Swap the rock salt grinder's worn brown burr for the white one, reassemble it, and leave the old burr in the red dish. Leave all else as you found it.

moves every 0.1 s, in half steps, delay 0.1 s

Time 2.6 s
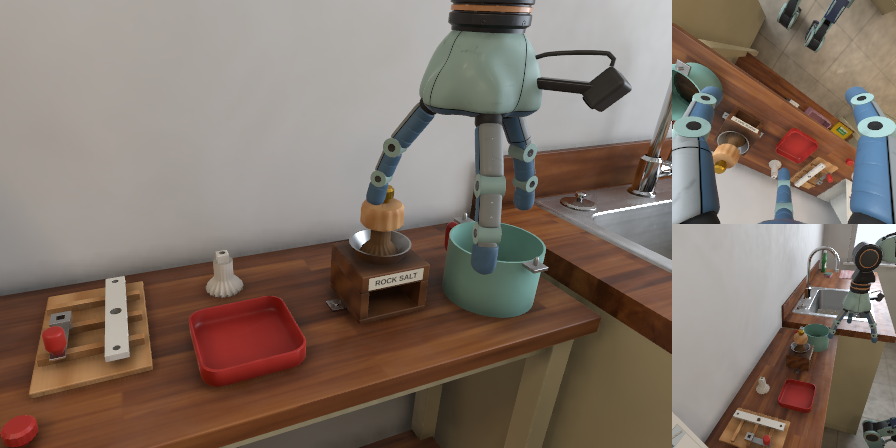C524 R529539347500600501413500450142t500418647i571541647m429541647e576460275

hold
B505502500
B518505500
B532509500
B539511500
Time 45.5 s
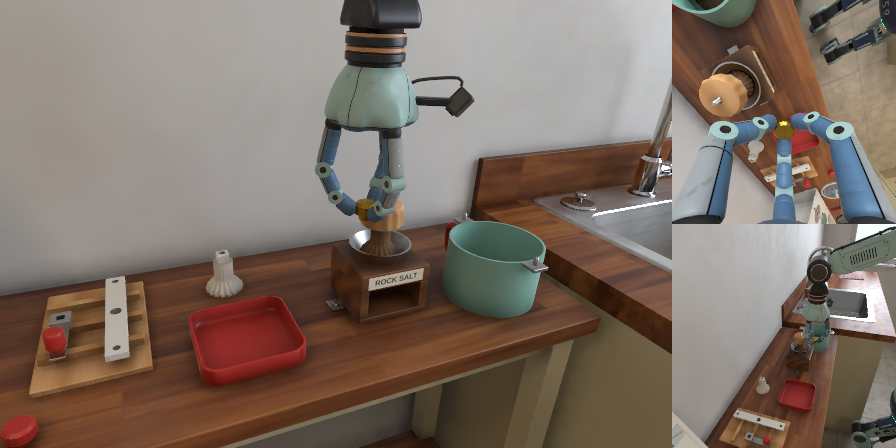C524 R509554372500600500440500420019t500482646i516508646m485509646e554464302

R497564486500536500500
R496568488500536500500
R496570491500536500500
R498574492500538500500
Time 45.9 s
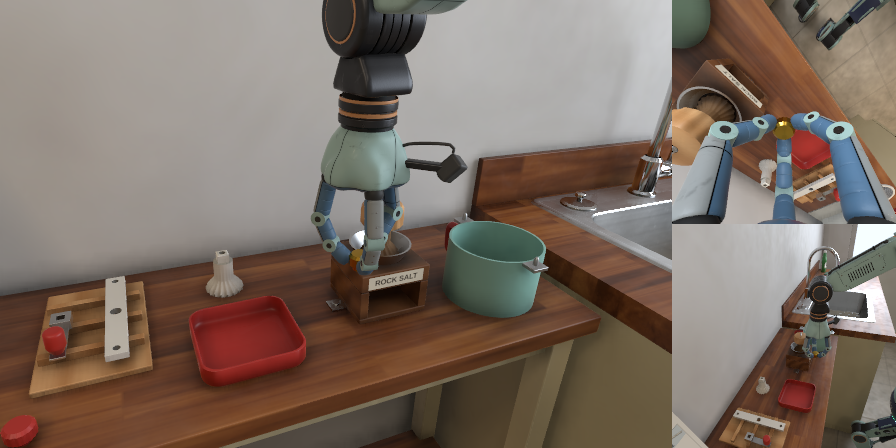C524 R508567369500600500422500437019t500482646i516508646m485509646e551466306

R500576493502536501500
R500572496502532501500
R501556498500522500500
R500540500500514500500
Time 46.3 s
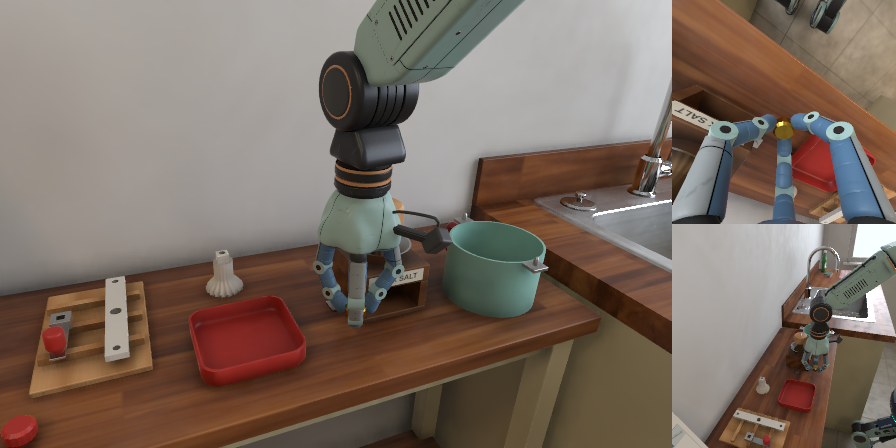C524 R508584368500600501409500459019t500482646i516508646m485509646e547468311

R500526500
R500518500
R500510500
hold
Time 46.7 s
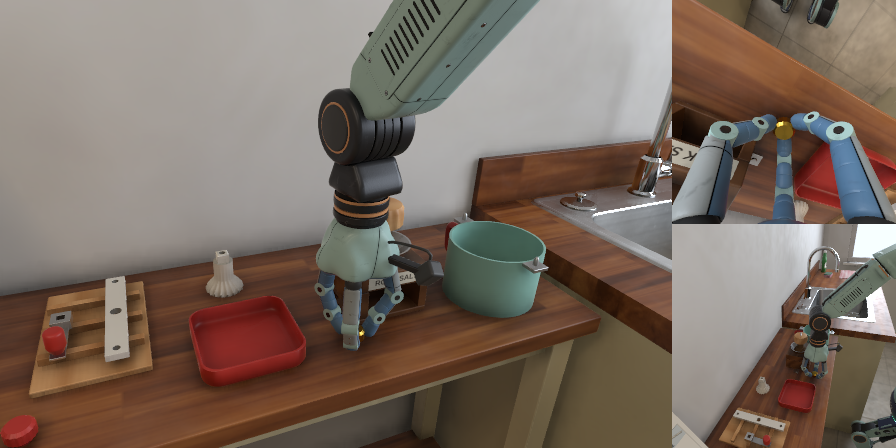C524 R508589368499600501407500463019t500482646i516508646m485509646e545470314

hold
R500500500t500506497i491496496m507496497
R500498500t500501500i499500500m501500500
Rt500498500i502501500m498501500
R500496500t500496500i504502500m497502500
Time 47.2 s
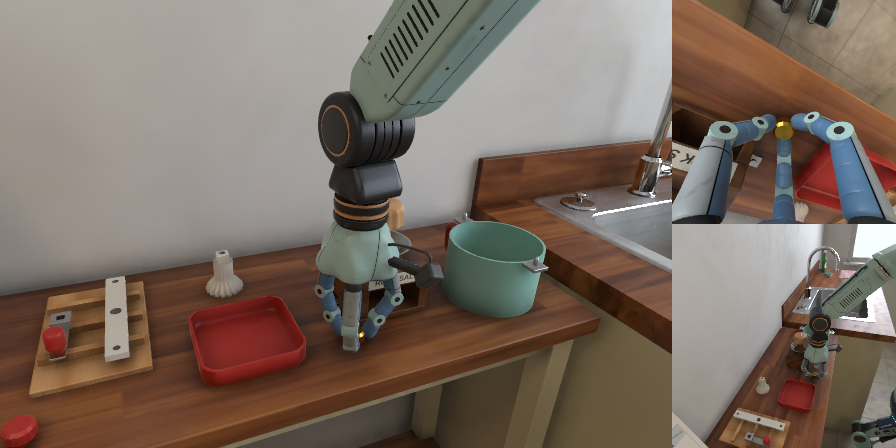C524 R508589368499600501407500463022t500481646i517509647m484509646e546470313

R500484500t500489500i509505500m491505500
R500468500t500478500i519511500m481511500
R499444502t500482500i516510500
R500420504t500489500
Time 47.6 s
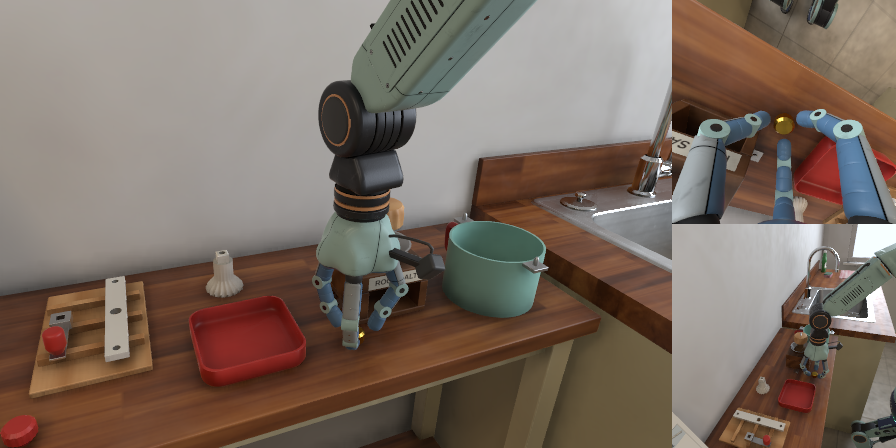C524 R508584368499600501407500463051t500465646i529516647m472516647e548468310

R504406509
R508398519
R510400530
R512404542
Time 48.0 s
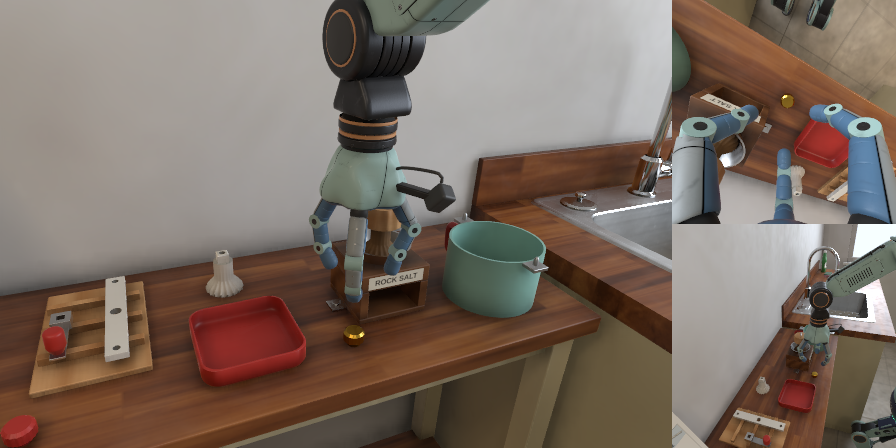C524 R509562371499600501407500463067t500459646i536521647m464521646e553465303

R517416557
R522430572
R524462577
R522494572
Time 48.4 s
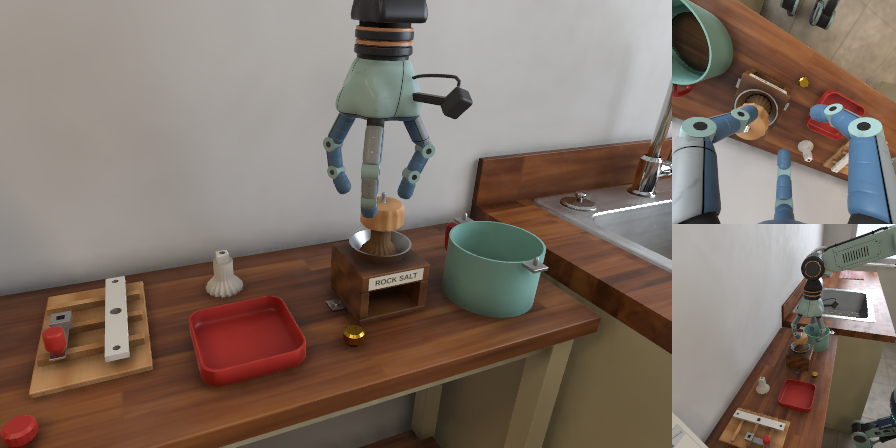C524 R514545386499600501407500463067t500459646i536521647m464521646e552467309

R517522550
R509540524
R503550507
R502550501
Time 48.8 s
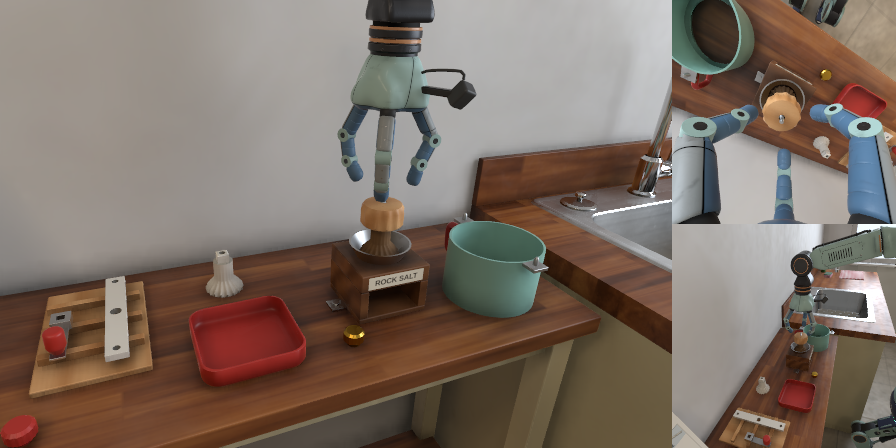C524 R516551393500600501407500463067t500459646i536521647m464521646e550469315

R500542500
R500528500
R500512500
R500502500
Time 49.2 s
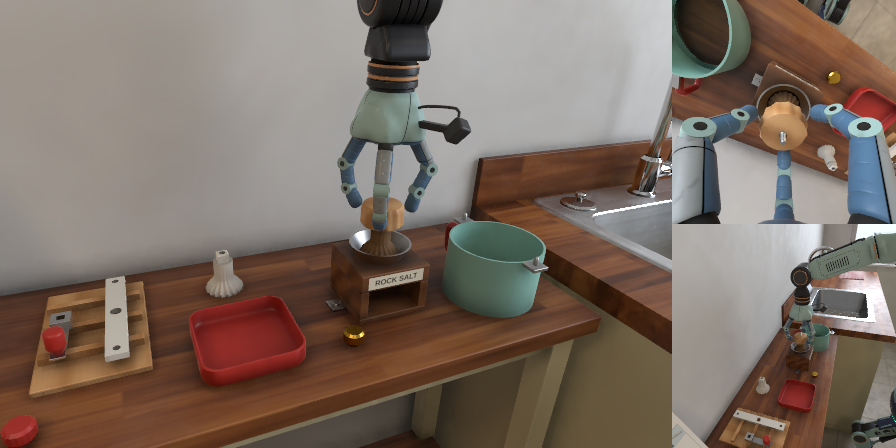C524 R517559393500600501407500463067t500459646i536521647m464521646e549470317

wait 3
Rt500504500i496497500m504498500
hold
Rt500504500i496498500m504498500
Rt500504500i495498500m504497500
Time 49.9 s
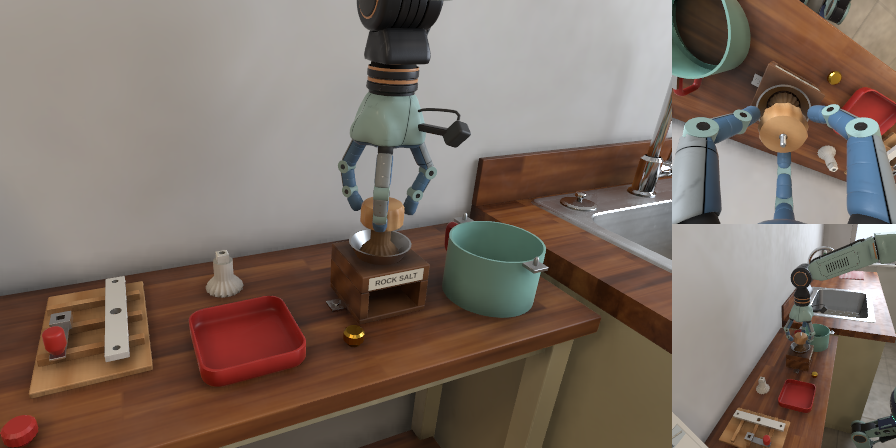C524 R517559394500600501407500463060t500462646i533519647m467519646e549470317

Rt500504500i495498500m504497500
Rt500504500i496497500m504497500
Rt500501500i499499500m501500500
Rt500505499i492495498m507496498
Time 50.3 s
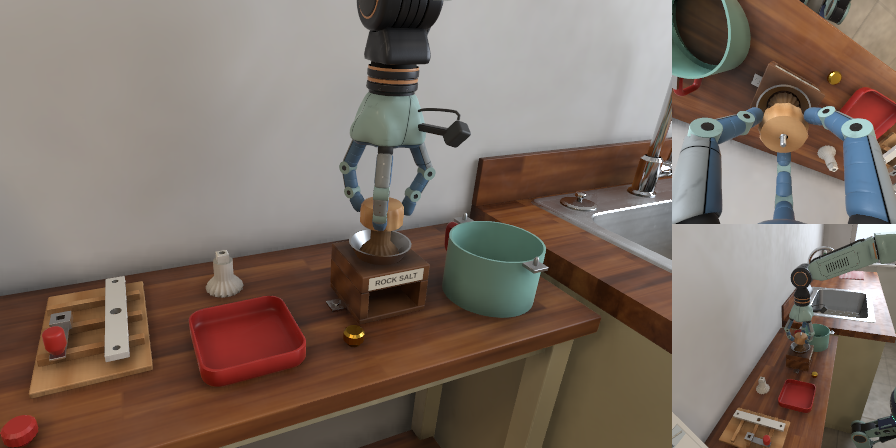C524 R517559394500600501407500463053t500465647i530517647m470517647e549470317

Rt500512496i484491494m515491494
Rt500517494i479488490m521488491
R500494500i480489491
R500484500m519489493
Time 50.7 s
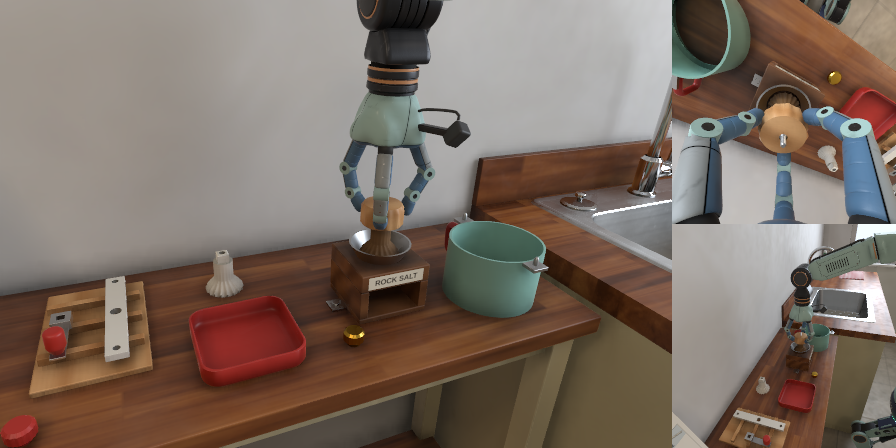C524 R517558394500600501407500463049t500467646i528516646m471516646e549470317

R500472500
R500462500
R500450500
R499440502500496500500
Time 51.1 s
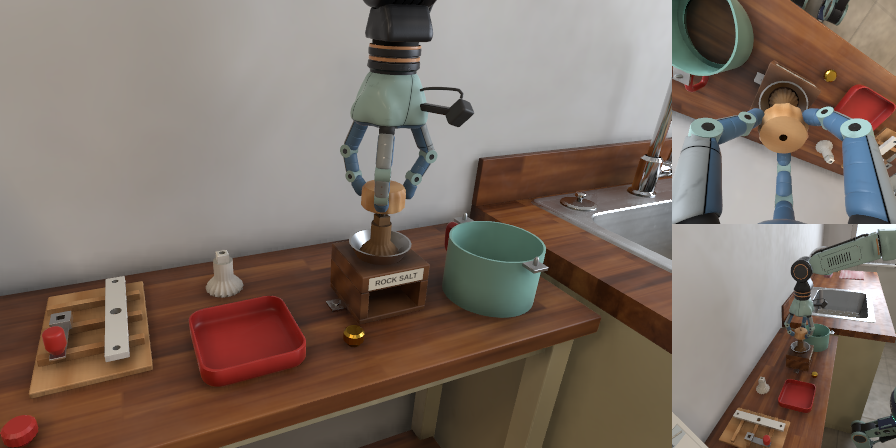C524 R516548394500600501407500462049t500467646i528516646m471516646e550469315

R490442501500490500500
R475450503500482500500
R457474505500474500500
R442508507500468500500
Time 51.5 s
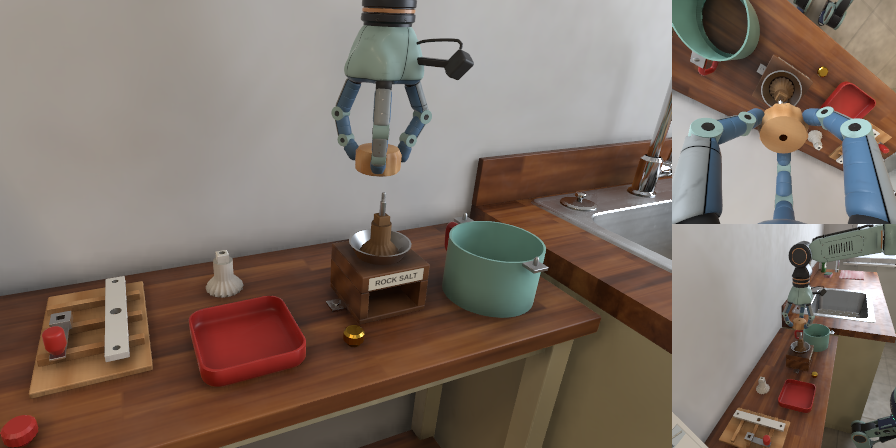C524 R510540394500600501414500448049t500467646i528516646m471516646e549470315

R438532507500464500500
R442542507499462502500
R450548505499462502500
R456552504500462500500
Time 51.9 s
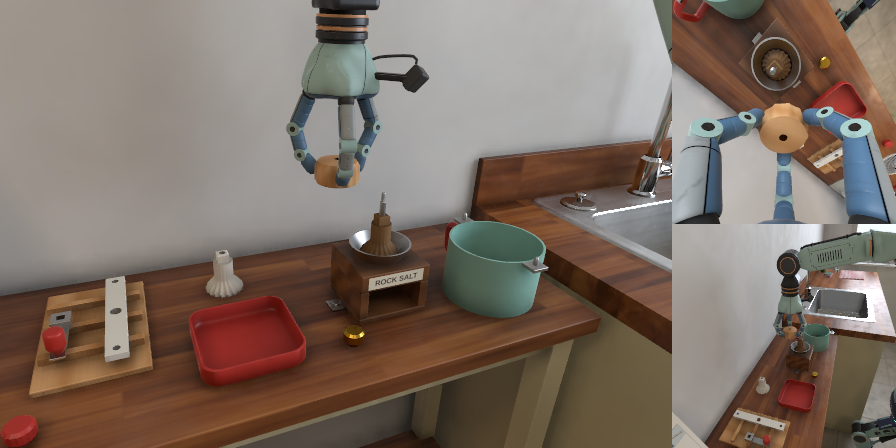C524 R499548396500600500430500429049t500467646i528516646m471516646e543474321

R458552503500462500500
R463552503499464502500
R466556505501464503500
R469560505502462501500
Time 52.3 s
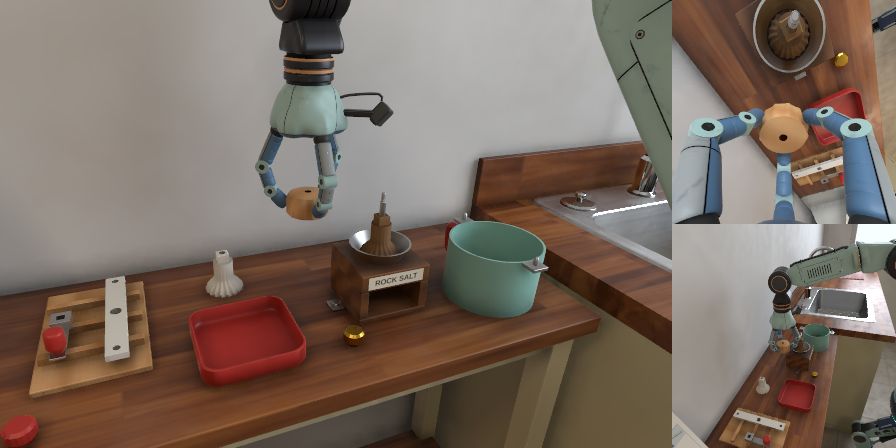C524 R490561397499600500453500412049t500467646i528516646m471516646e537479326

R471562501500462500500
R474566501500464500500
R478572501502464501500
R483574501501466503500
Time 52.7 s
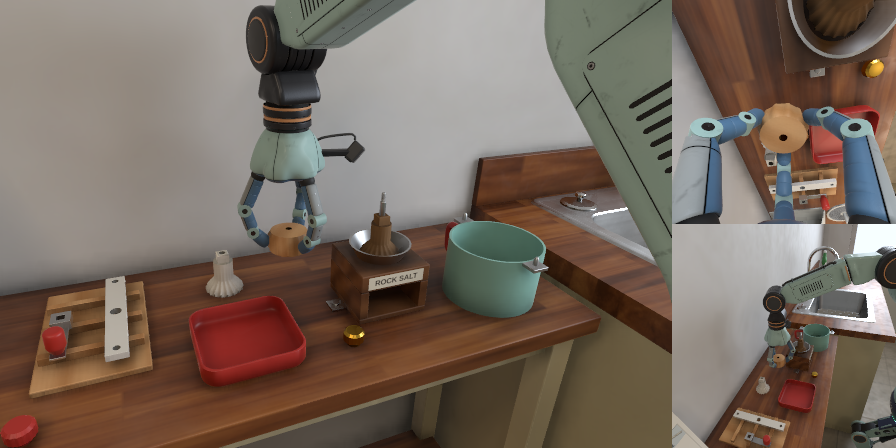C524 R484578397499600500484500401049t500467646i528516646m471516646e532484330

R490564501499472502500
R496548502500482500500
R500534500500490500500
R500522500
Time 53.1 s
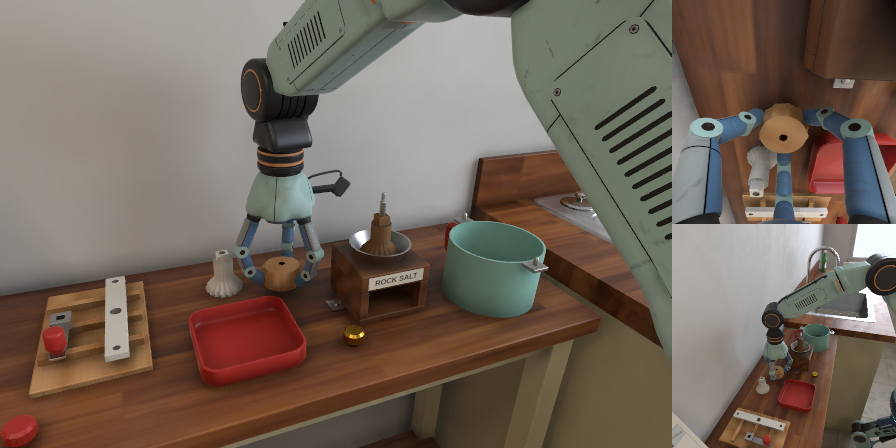C524 R483587397499600500496500400049t500467646i528516646m471516646e530488334

R500514500i480490492m519488492
hold
hold
Rt500511497i485492495m515491495
R500500500t500504499i495497499m505497499
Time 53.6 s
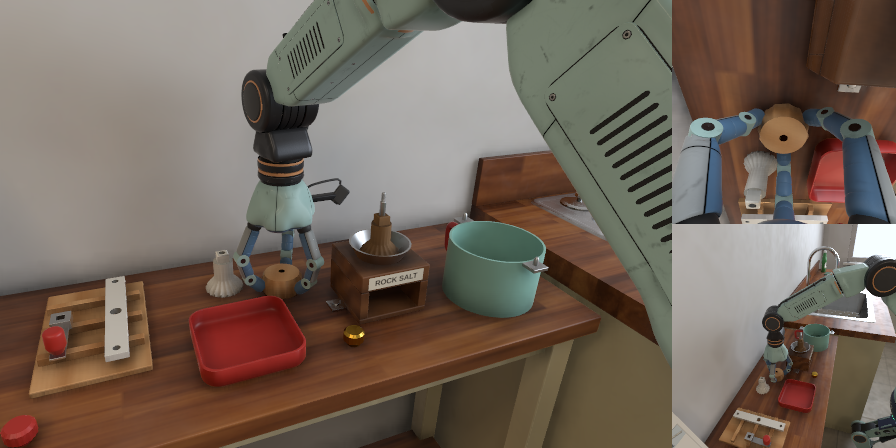C524 R483588397499600500496500400051t500466646i528517646m471517646e530488334

R500500500500500500500t500499500i501500500m499501500
R500498500t500497500i503501500m497501500
R500488500t500495500i504502500m496502500
R500472500
R500448500t500498500i503502500
R503428499t500499500i503502500m498501500
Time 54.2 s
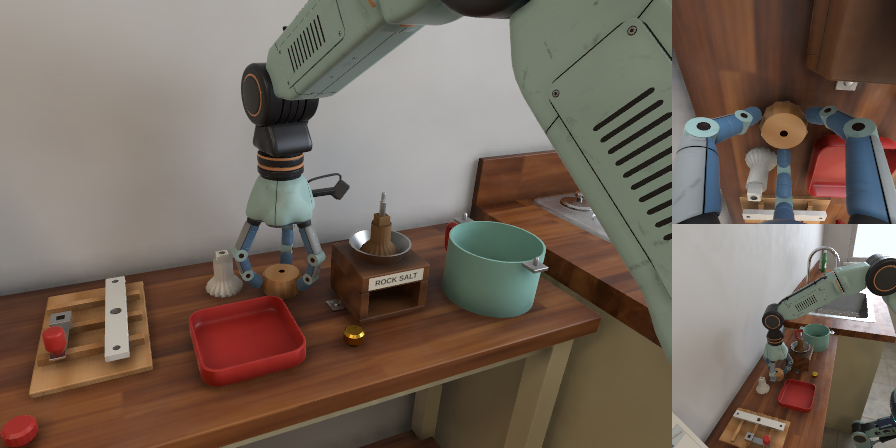C524 R483582397499600500496500400060t500461646i533519646m467519646e531486332

R513416498t500499500
R524406498m499501500
R537410497t500499500
R547414496
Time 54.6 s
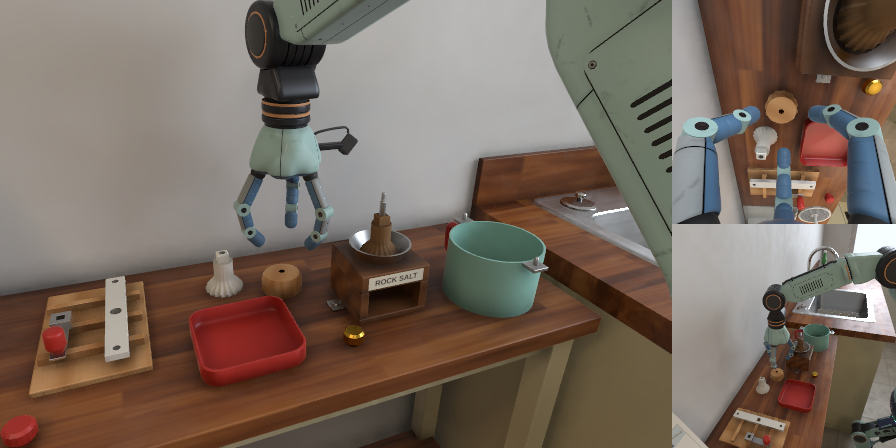C524 R487565397499600500496500400063t500461646i535520646m466520646e536480327

R557422495
R567430494
R577442492
R580456492
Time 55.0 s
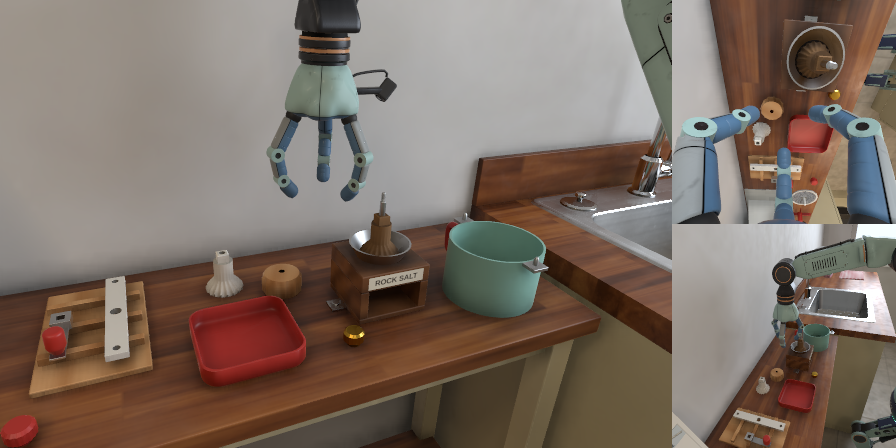C524 R502547395499600500496500400064t500460646i535520646m466520646e545473320

R575478491
R561502492
R540526496
R519544500
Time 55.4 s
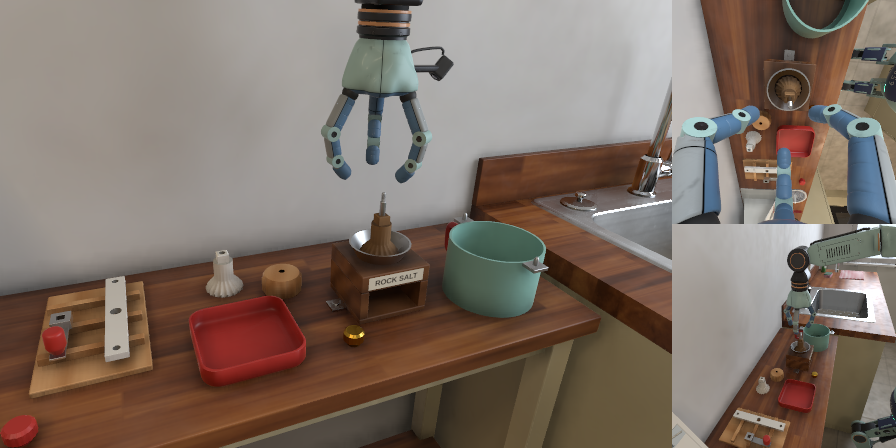C524 R516546394499600500496500400064t500460646i535520646m466520646e550469315

R504542500
R500534500
R500518500
hold
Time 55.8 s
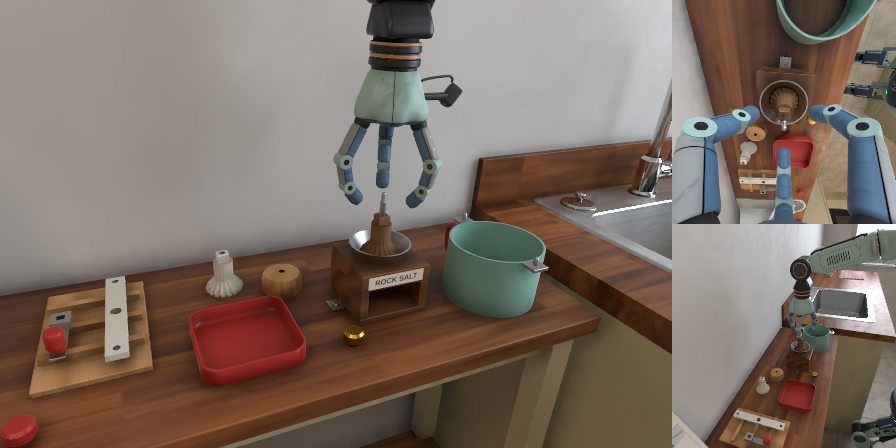C524 R517553394499600500496500400064t500460646i535520646m466520646e550470316

hold
R498514499t500505500i495497500m505497500
R498530499t500511500i490494500m510494500
R500540500t500505501i496498500m504498500
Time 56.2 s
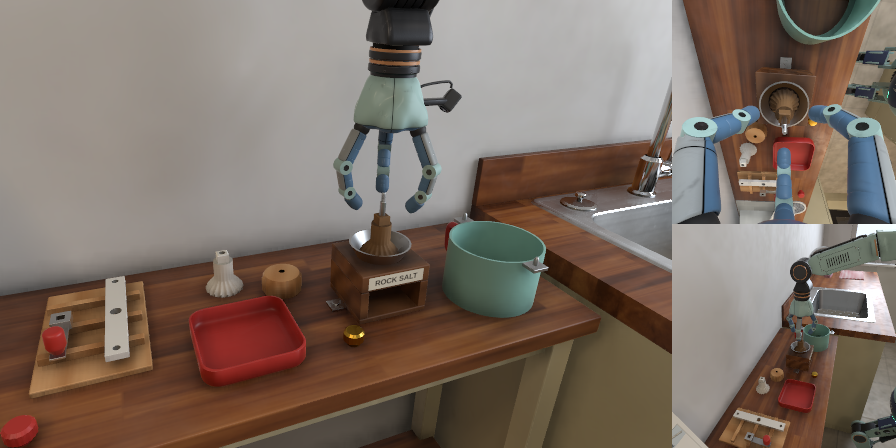C524 R516556394499600500496500400059t500463646i533519646m468519646e549470317

R500544500t500504500i494496499m506497499
R501536498t500503500i497498500m503498500
R500526500t500505499i494496499m506497499
R500512500t500511497i487493496m512493496
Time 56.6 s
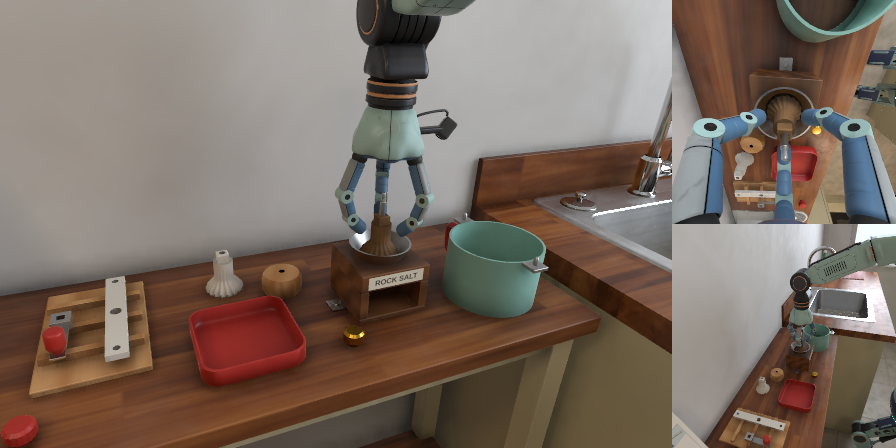C524 R517564394499600500496500400044t500470646i526515646m474515646e548471319

Rt500502500i497498500m503499500
Rt500506498i492495497m508495497
Rt500495502i506504502m494503503
Rt500501502i499500502m500500502
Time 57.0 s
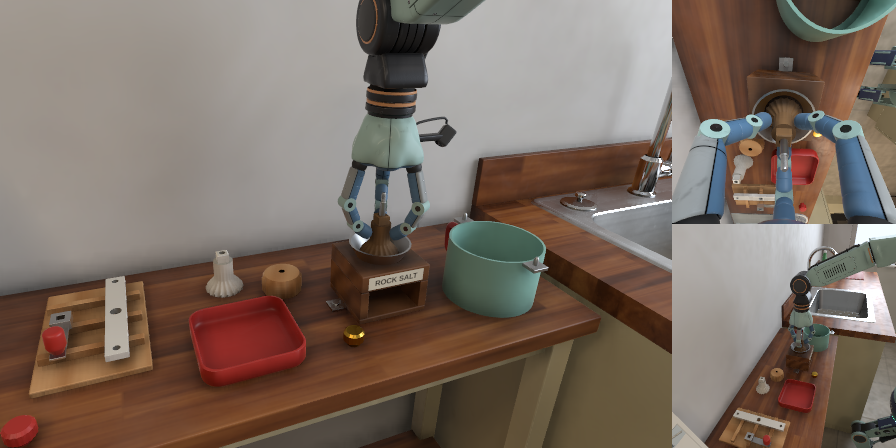C524 R516565394499600500496500400027t500476645i518510644m482510644e548471319

Rt500501502i504503502
Ri502501501m503498501
Rt500505500m504498500
Rt500505500m504498500
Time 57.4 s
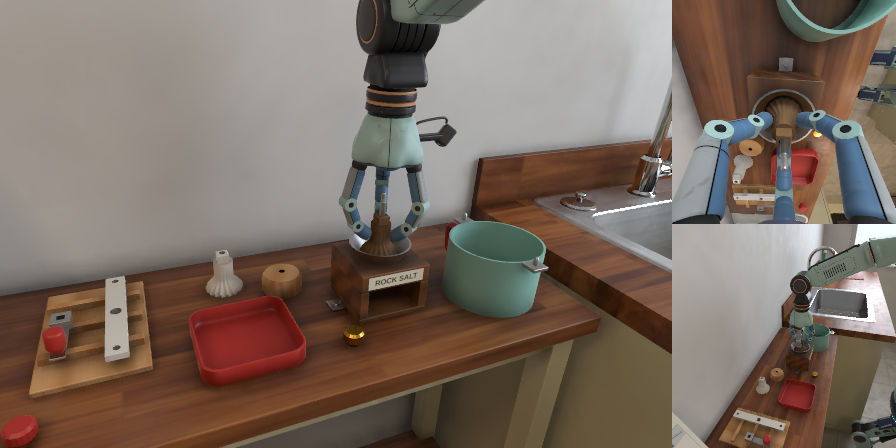C524 R516565394499600500496500400030t500478647i522513646m482511647e548471319

Rt500505500m504497500
Rt500501500i499499500m501499500
Rt500505497i493496497m507496496
Rt500509495i488493495m511493493
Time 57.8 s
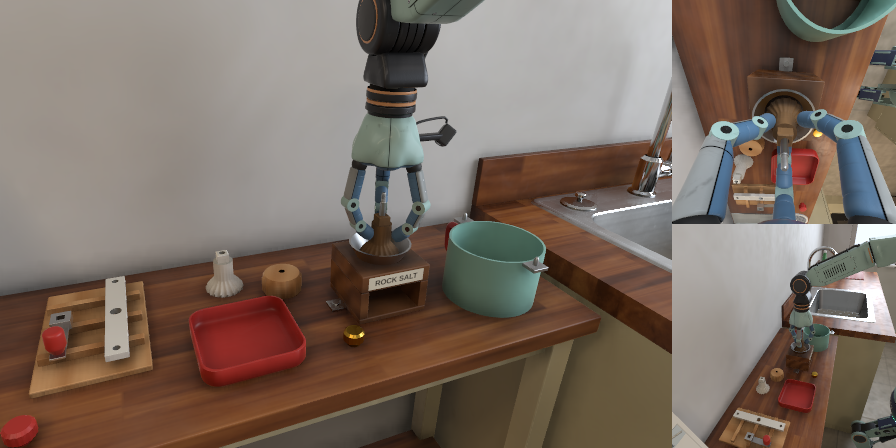C524 R516565394499600500496500400027t500480647i522513646m483510647e548471319

Rt500510495i489493495m511493493
Rt500510496i490494496m511492494
R500488500t500511495i489494495m513491493
R500474500
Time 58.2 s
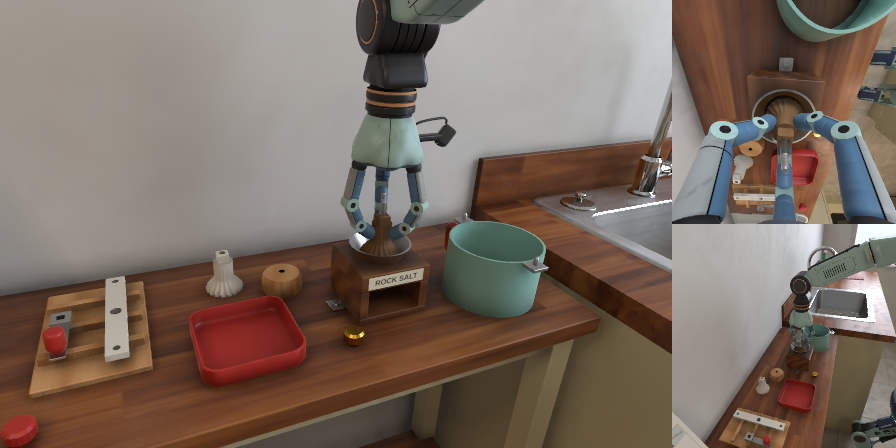C524 R516565394499600500496500400021t500482646i518510645m485509645e549471319

R500458500
R500446500
R502436501t500512495i489493494m514491492
R502430501t500513494i487491493m516490491
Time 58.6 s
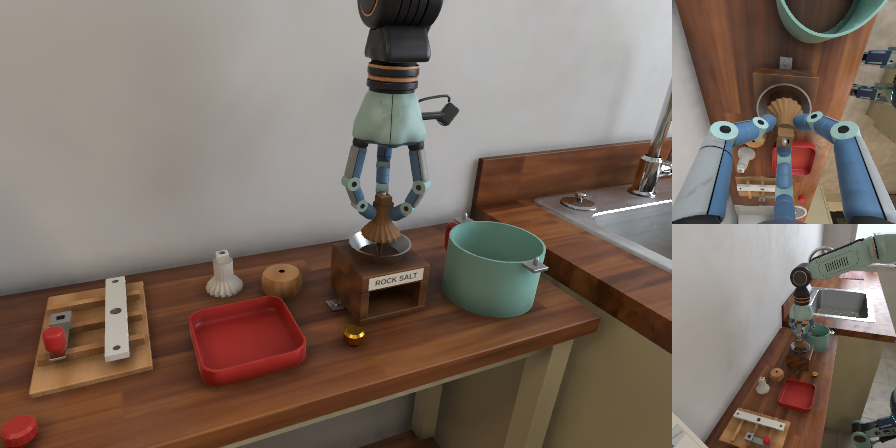C524 R517553394499600500496500400021t500482646i517510645m485509646e550470316

R500430500t500515493i485490491m518489489
R497434498t500516492i484490491m519488488
R485448491
R467468478
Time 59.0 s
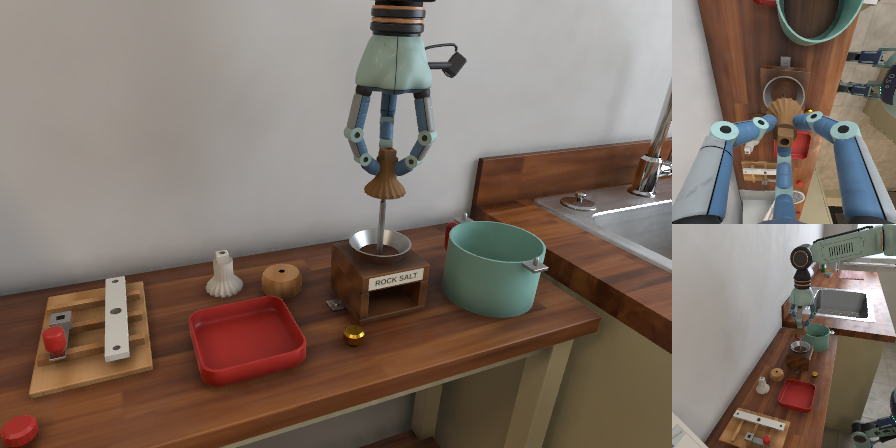C524 R515539393499600500496500400021t500482646i517510645m485509645e550468313

R445496463
R429518451
R421536445
R419546444
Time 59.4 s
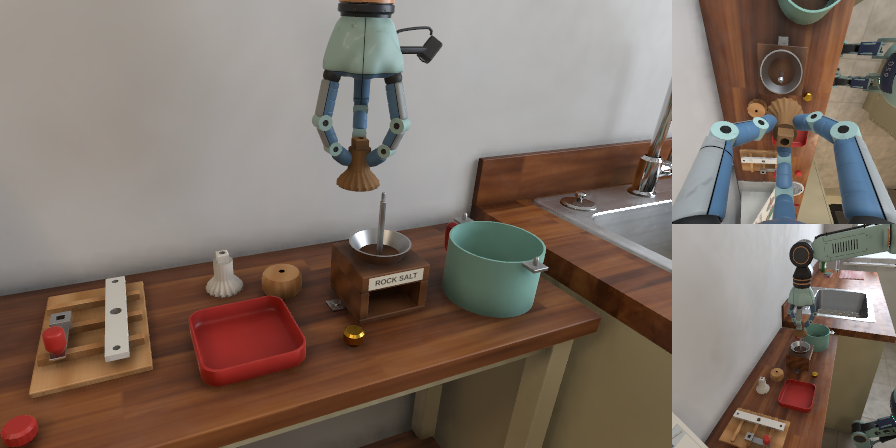C524 R501541383500600500496500400021t500482646i517510645m485509645e548468310

R423554446
R428562450
R432570454
R437576457
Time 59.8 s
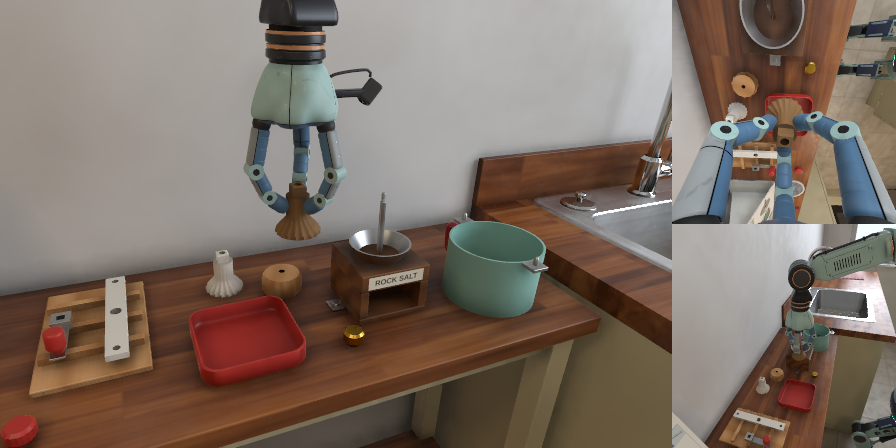C524 R486553373500600500496500400021t500482646i517510645m485509645e542469311

R449578465
R464576474
R480560486
R493542496
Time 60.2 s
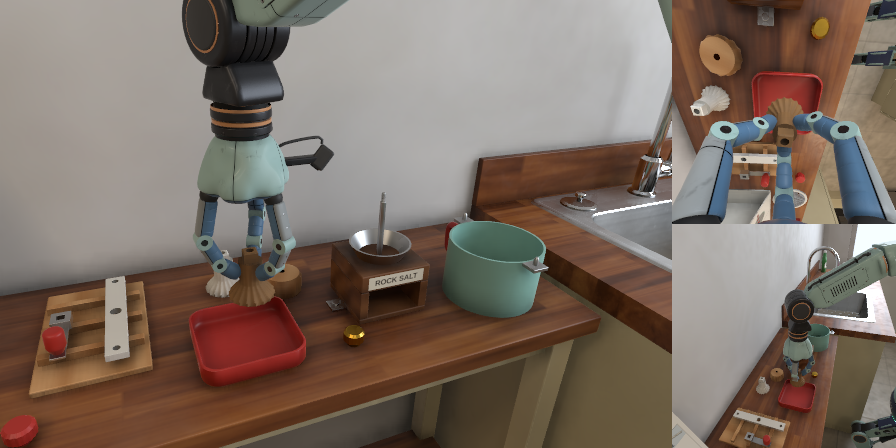C524 R476571366500600500496500400021t500482646i517510645m485509645e536473314

R498518499i484490491m518487489
R501504498t500510495i490493495m512491493
hold
hold
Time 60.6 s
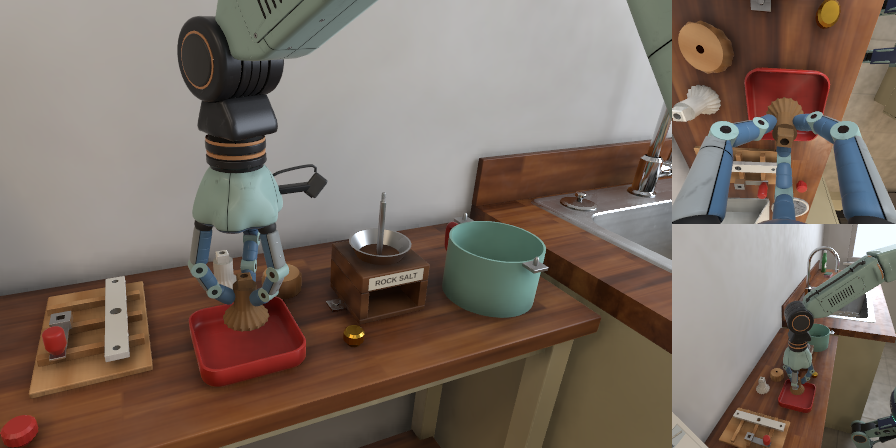C524 R476574366499600500496500400021t500482646i517510645m485508645e535473314

hold
R500514500
R500528500
R500532500
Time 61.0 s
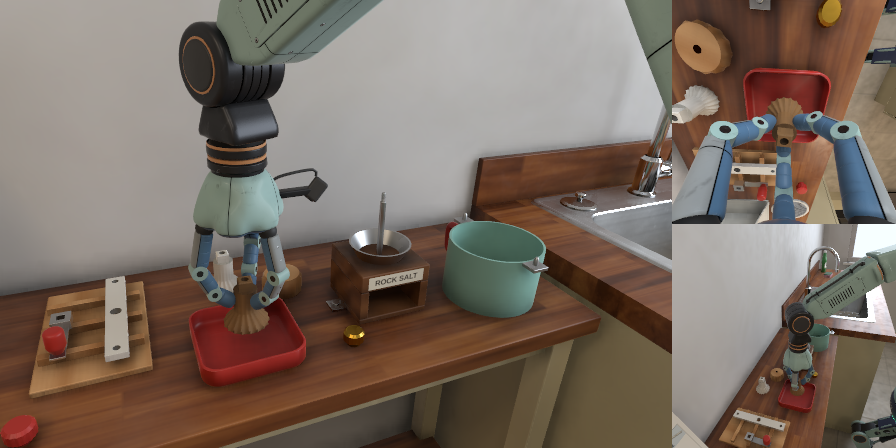C524 R476578366499600500496500400021t500481646i517510645m485508645e534474315

R500530500
R500526500
R500518500
R501510498
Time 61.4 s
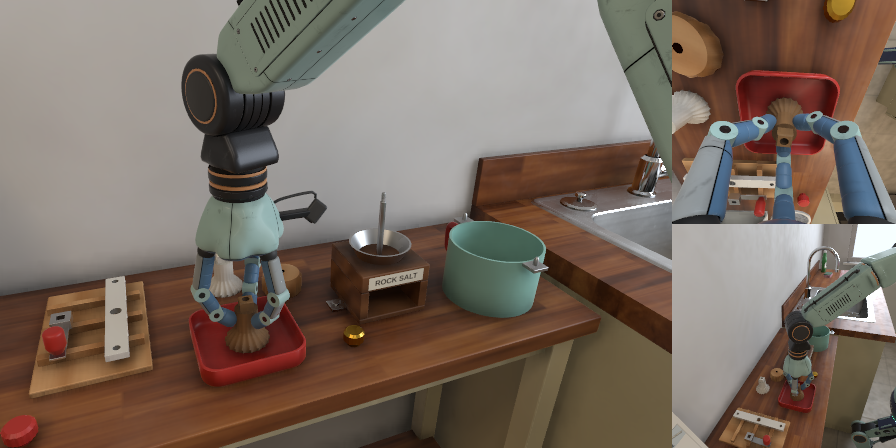C524 R476582366499600500496500400021t500482646i517510645m485508645e533476317

hold
R500502500t500512495m513490493
Rt499514494i487491493m515489491
Rt500511495i489493494m512491493
R500500500t500504498i496498498m504497498
Rt500499500i501501500m499501500
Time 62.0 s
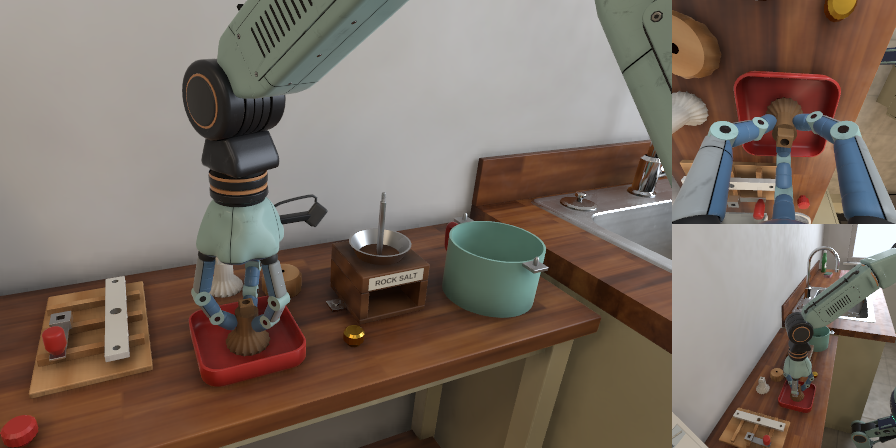C524 R476582366499600500496500400022t500481646i517510645m484509646e533475317

Rt500497500i503501500m497502500
R500498500t500495500i505502500m496502500
R500486500t500491500i508504501m492505500
R499470502t500493501i505503502m493504501
R499454502
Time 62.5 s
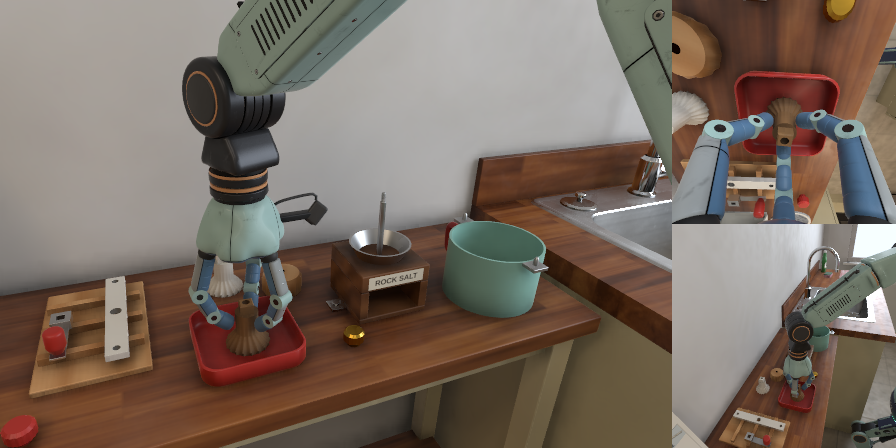C524 R476579366499600500496500400038t500473646i524514646m477513646e534475316

R496446507i500500501
R485448528
R475460553
R465470574
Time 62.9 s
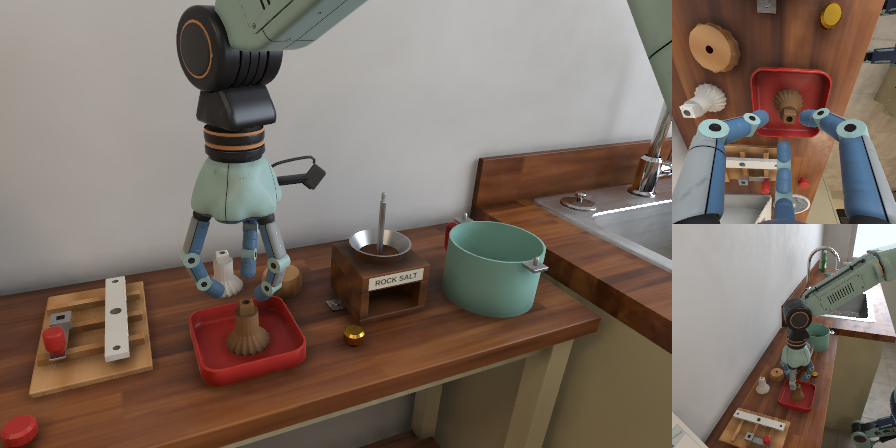C524 R473568372499600500496500400041t500471647i525514647m475514647e533475317

R459480587
R457492591
R459502587
R468516565
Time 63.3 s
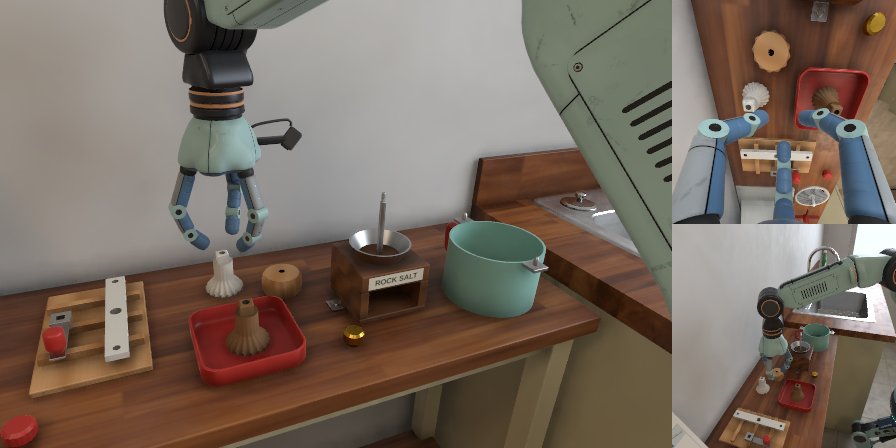C524 R465565389499600499496499400041t500471647i524514647m475514647e524489329

R479526543
R489526522
R496518507
R500510500
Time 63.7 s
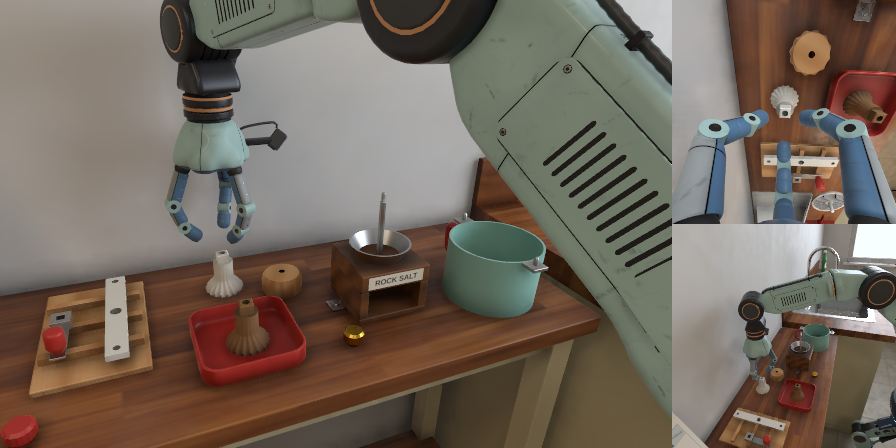C524 R461570397499600499496499400041t500471647i524514647m475514647e520495334

hold
hold
hold
hold
R503514499
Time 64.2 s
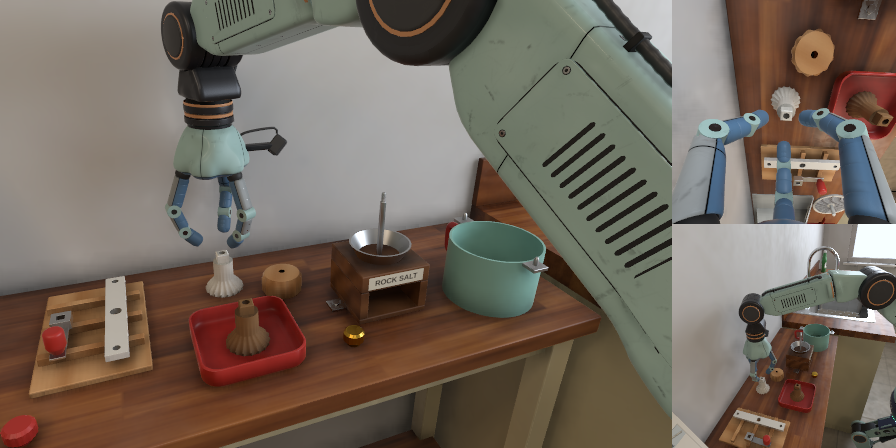C524 R461571397499600500496500400041t500471647i524514647m475514647e520495334

R507528497
R505542499
R503548499
R500542500
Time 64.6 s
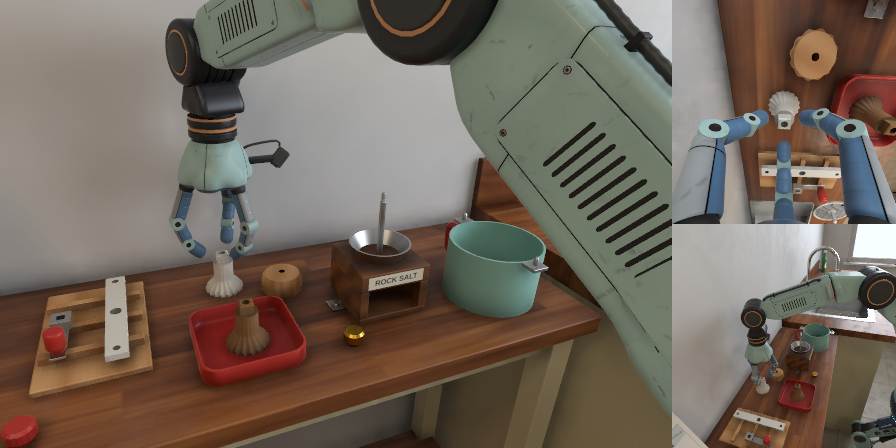C524 R462578397499600500496500400041t500471647i524514647m475514647e520496335

R500526500
hold
hold
R500500500
